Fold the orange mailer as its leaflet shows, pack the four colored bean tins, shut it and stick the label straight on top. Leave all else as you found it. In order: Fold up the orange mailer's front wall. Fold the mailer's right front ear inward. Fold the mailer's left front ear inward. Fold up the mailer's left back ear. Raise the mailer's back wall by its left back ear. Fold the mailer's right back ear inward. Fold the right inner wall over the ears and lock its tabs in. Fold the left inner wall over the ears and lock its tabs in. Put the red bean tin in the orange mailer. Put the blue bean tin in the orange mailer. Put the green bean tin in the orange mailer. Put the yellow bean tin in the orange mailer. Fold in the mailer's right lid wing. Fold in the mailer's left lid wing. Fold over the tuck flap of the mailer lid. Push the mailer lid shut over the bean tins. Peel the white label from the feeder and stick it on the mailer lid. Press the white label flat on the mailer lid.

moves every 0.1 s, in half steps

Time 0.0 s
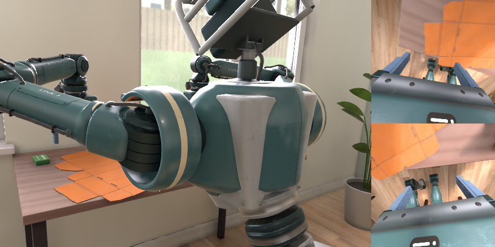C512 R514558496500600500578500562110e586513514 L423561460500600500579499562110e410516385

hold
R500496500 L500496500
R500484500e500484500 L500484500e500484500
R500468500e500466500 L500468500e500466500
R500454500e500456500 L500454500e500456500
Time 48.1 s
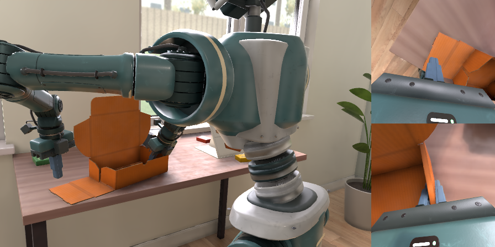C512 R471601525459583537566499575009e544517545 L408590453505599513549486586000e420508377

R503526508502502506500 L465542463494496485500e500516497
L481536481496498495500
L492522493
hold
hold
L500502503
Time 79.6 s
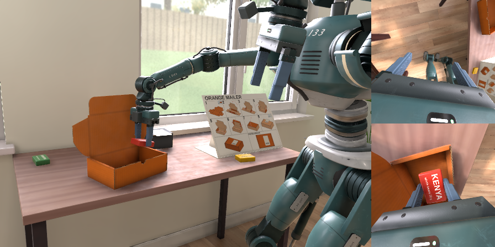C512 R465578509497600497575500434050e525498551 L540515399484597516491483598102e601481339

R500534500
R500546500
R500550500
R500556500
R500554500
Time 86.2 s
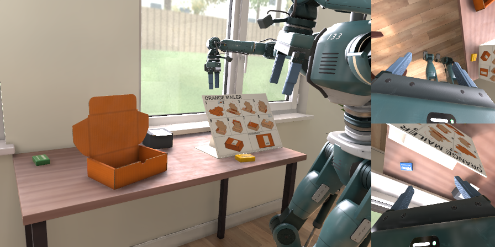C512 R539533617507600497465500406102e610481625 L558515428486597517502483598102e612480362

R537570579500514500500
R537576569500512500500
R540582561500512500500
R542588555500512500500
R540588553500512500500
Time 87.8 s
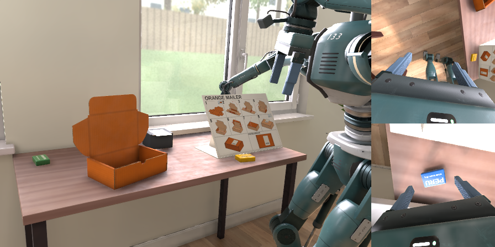C512 R564587654509599494441500419102e617494627 L558515428486597517502483598102e612480362

hold
hold
hold
R499500497
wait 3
R498516499
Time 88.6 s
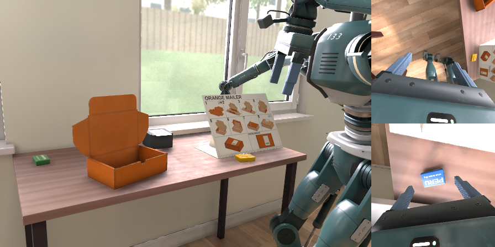C512 R564587653509599494441500419102e617494627 L558515428486597517502483598102e612480362

R496532501
R495540502500502500500
R496542501
R498544499
R501544498
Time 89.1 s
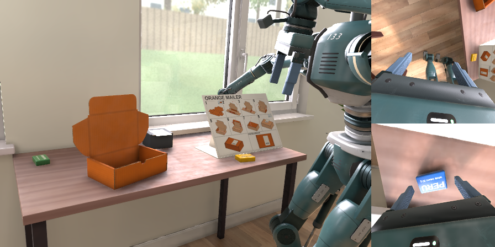C512 R563597653509599493441500419102e610498625 L558515428486597517502483598102e612480362

R503538499e480514491
R503528499e484510492
R500514500
hold
hold
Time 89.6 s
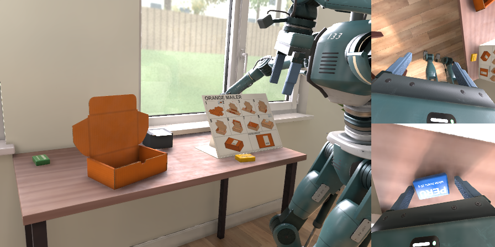C512 R564604653509599493441500419102e606501623 L558515428486597517502483598102e612480362

R500500500500500500464
hold
hold
hold
hold
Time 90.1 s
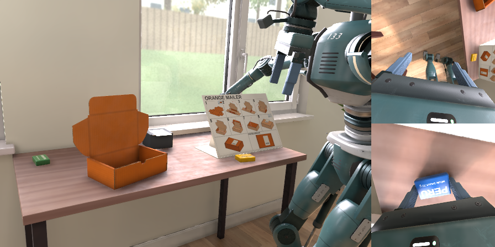C512 R564604653509599493441500419075e606501623 L558515428486597517502483598102e612480362

hold
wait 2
R497470501
R495436502500498500500
R491410497504486501500
R484396486505470504500
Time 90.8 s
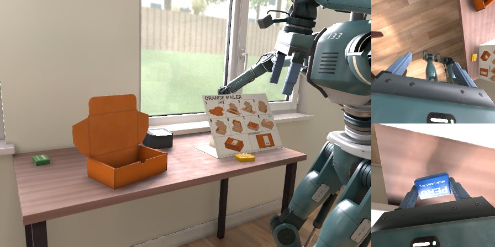C512 R563592653508600495444501417075e613495626 L558515428486598517502483598102e612480362

R476390479507460505500
R471390475508454503500
R465394473508450501500
R457396472508448501500
R449402469508446501500
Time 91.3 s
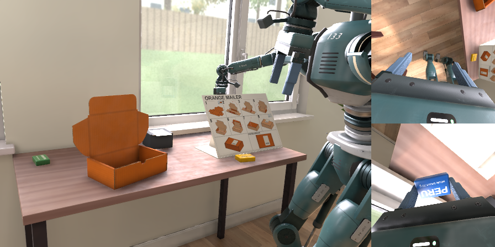C512 R554562646505600506485506401075e622490628 L558515428486598517502483598102e612480362

R445406465508442501500
R445412459506442500500
R446414449505440498500
R459424436505438498500
R471430426503436497500
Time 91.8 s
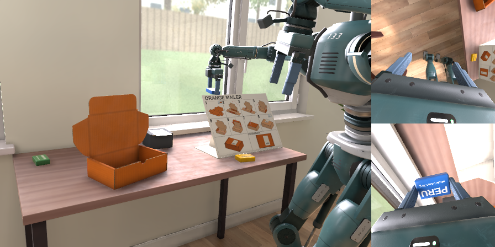C512 R540540635501599513536512407075e615485626 L558515428486598517502483598102e612480362

R491440414500438494500
R505450402498438493500e497482497
R519460394498440495500
R527468391496444494500
R528478387494448494500
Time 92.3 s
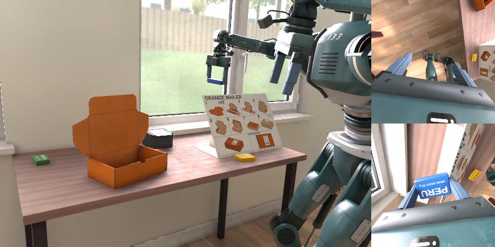C512 R540525609497599512582509444075e612481626 L558515428486598517502483598102e612480362

R528484387494448494500
R526492386494450494500
R523494383491450495500e465480485
R519498382489450494500e456476480
R517500387491452495500e451478476
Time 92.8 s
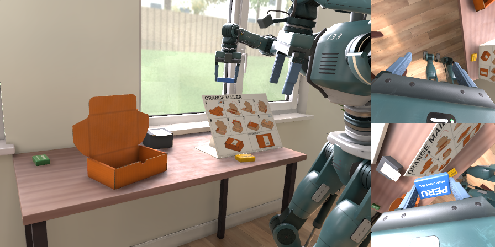C512 R548521574498600505600502495075e604477622 L558514428486598517502483598102e612480362

R512504407493462495500e455484477
R507502432492474497500e466490481
R504502465494486498500e483494489
R502502490
R501500498
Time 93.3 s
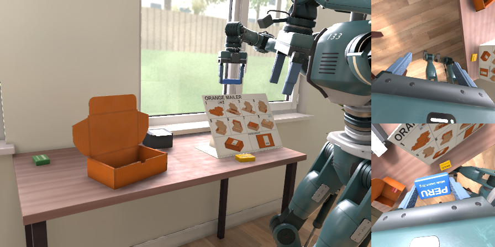C512 R550522559500600500599500517075e597474618 L558515428486597517502483598102e612480362

hold
hold
B501502498
B503504496
B505507493
B507509489
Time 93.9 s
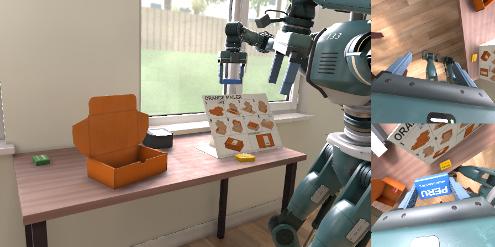C512 R550522559500600500599500516075e597474617 L557514428486597517503483598102e609480361

B508512486
B510514484
B512517481
B514519478
B515521475
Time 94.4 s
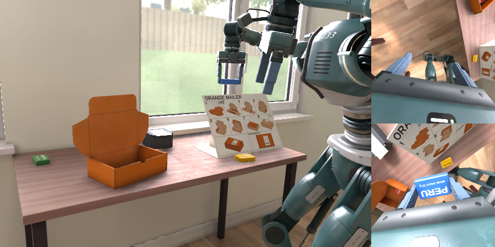C512 R548522557500600500600500510075e599474612 L547514426487598518509483598102e594480355

B516523472
B518526469
B520528468
B521529466
B523530464
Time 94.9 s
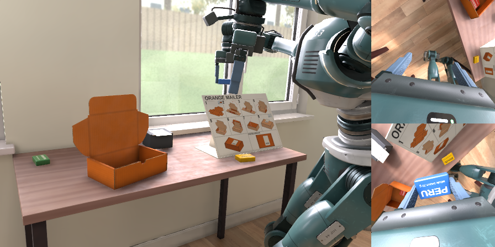C512 R545522554500600500600500497075e603474602 L527515424490598520522483596102e567480348

B524532462
B525534460
B525535459
B526536458
B527536457
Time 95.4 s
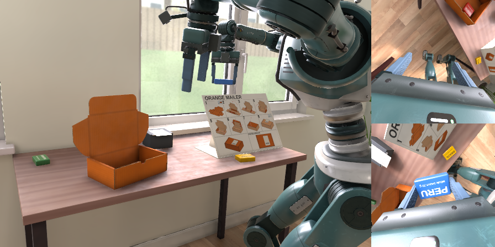C512 R541522550500600500598500481075e605474589 L503514425493598521536483592102e530480344

B528537456
B528537456
B528538455
B528538455
B528538455
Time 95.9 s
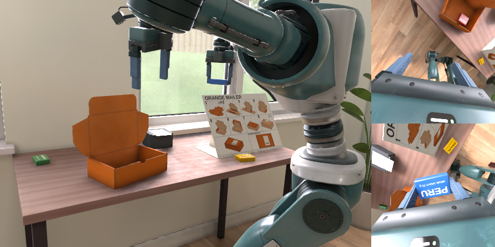C512 R536522547500600500594500465075e605474575 L477515430497598522552483584102e490480346

B529538455
B528538455
B527536457
B527536457
B526535459
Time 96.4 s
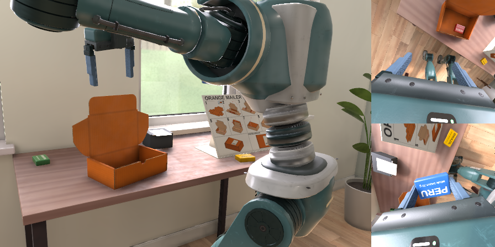C512 R530522545500600500587500451075e603474560 L454515438500597522564483575102e450480354

B525534459
B524533461
B523532463
B521529466
B521528467
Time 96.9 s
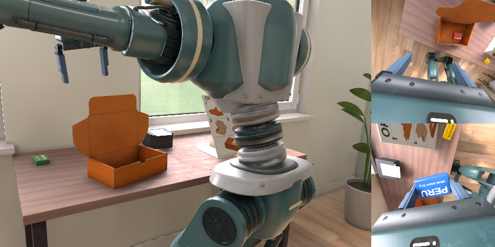C512 R525522544500600500578500437075e600474548 L432515451504598522575483564102e418480367

B519526469
B517524471
B516522474
B515520477
B513518479
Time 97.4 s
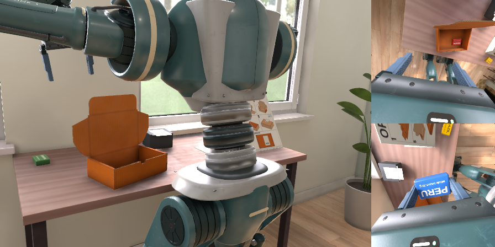C512 R521522544500600500571500429075e596474540 L419515462506598521582483555102e395480380

B510515482
B508513485
B507510488
B506508491
B504505495
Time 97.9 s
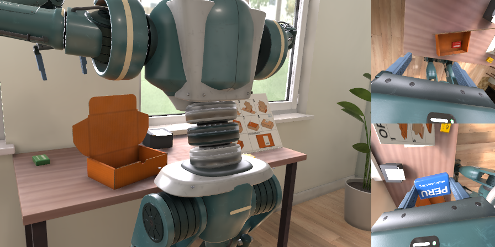C512 R519522544500600500567500425075e594474536 L412515467507598521585483551102e385480387

B501502498
hold
hold
hold
hold
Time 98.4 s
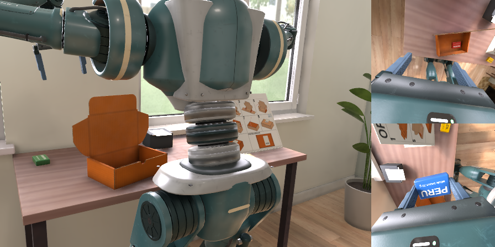C512 R519522544500600500566500425075e593474536 L412515468507597521585483550102e384480387

hold
hold
R500506500e500506500 L500506500e500506500
R500520500e500520500 L500520500e500520500
R500536500e500536500 L500536500e500536500
R500546500e500544500 L500548500e500544500
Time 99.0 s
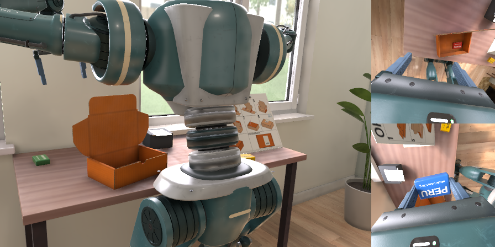C512 R519527544500600500566500425075e593479536 L412519468507598521585483550102e384485387

R500550500e500544500 L500550500e500544497
R500546500e500544500 L500546500e502544499
R500538500e500542500 L500538500e500542500
R500526500e500536500 L500528500e500536503
hold
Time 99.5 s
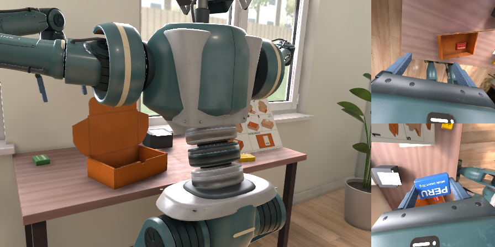C512 R519538544500600500566500425075e593490536 L412531468507597521585483550102e384496387

hold
hold
hold
R500502500
E503500
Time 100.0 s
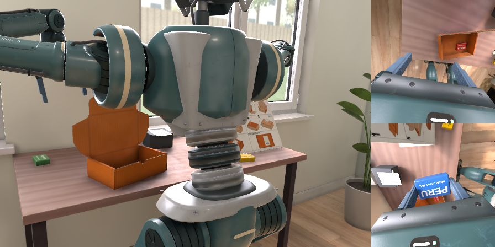C512 R519538544500600500566500425075e593490536 L412531468507597521585483550102e384496387

E518500
E544500
E577499
E608498
E631498
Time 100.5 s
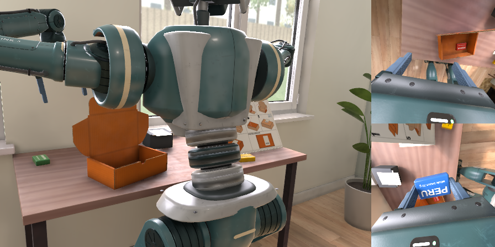C512 R519538544500600500566500425075e593490536 L412531468507597521585483550102e384496387

E643498
E645498
E636498
E616498
E586498
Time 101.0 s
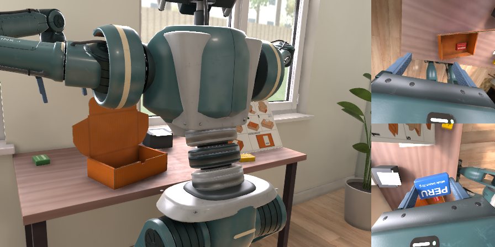C512 R519538544500600500566500425075e593491536 L412531468507597521585483550102e384496387

E551499
hold
hold
hold
hold
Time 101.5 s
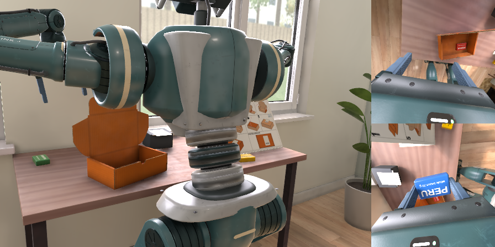C512 R519538544500600500566500425075e593491536 L412531468507597521585483550102e384496387

hold
hold
R482512491501486498500 L477516514501498503474
R461526483502470497500 L454532530502498504500
R444536477505458496500 L436548548501496505500
R434542474507450497500 L428556557502496508500
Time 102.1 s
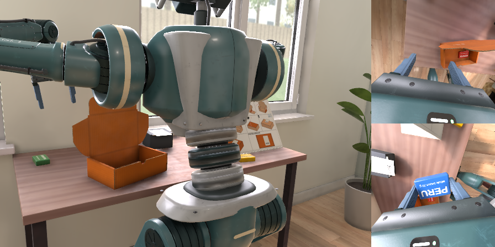C512 R510544540502600503583500444075e586490540 L402539476504598522584485552078e383497390

R430546473505446499500 L430562565502496508500
R428546472505446499500e421502522 L434566570504494509500
R429546471505446499500e420502519 L439570573504494509500e493502557
R431546472505446499500 L442570572504496509500
R428546472507446500500 L444572573504496509500
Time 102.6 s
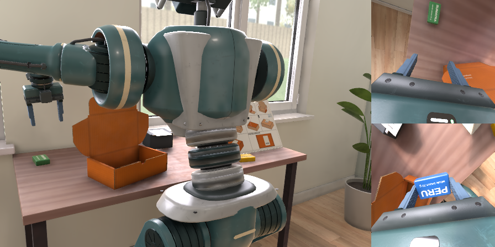C512 R490558532501600509600500493075e564492546 L384558495495597524583491555076e381499405

R428546472507446500500 L446574573503494511500
R429544471506446501500 L446574573503494511500
R427546470508446502500 L446574573503496511500e506520574
R426546471507446504500 L446572573504496512500e510524579
R426546471505446503500 L449570572504496512500e518530579
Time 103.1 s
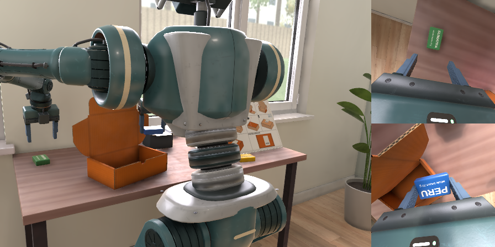C512 R469571524493599514590500545075e542498546 L370579515485596525581498559076e382505426

R428544472505448503500e437520488 L460558558504496509500
R429542471507448504500 L471540543503496507500
R443534475504458505500 L484518523
R459526482502470504500
R479512492501484503500
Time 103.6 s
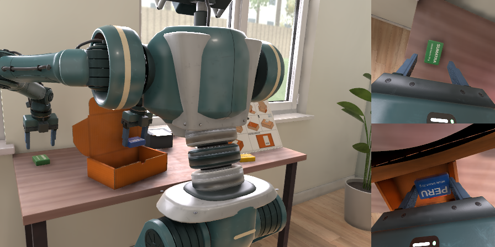C512 R455580518485598514567500574075e527504542 L364587522481595526580500560076e385510437

hold
L500500500
hold
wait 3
R502498501
hold
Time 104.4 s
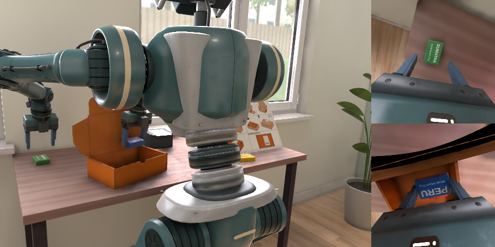C512 R454580518484598513565500576075e527504542 L365586522481595526580500560076e385510437

R502500501
hold
hold
R501516498 L500514504
R500534500 L499530506
R500548500 L498540508
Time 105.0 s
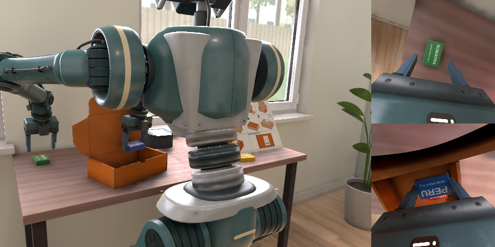C512 R454585518484598513565500576075e527506542 L364591523481595526580500560076e386512438

R500552500 L495542509
R501554498 L494542510
R500554500 L493540512
R500546500 L494534510
R500536500 L496526507499500502466
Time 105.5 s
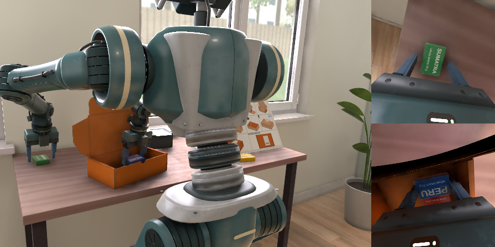C512 R454599518484598513565500576075e525515541 L363602526481595526580500560075e389519443

R500528500 L498512503
R499520502500500500510
R500510500500500500509 L498500499
R501508498
hold
